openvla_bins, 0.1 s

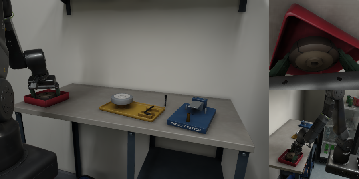R -436 38 946, -9 76 65, -98 4 -18, 99. Base. Camera 324, 2 -96 -27

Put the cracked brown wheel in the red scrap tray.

128 128 128 128 128 128 255 128 128 128
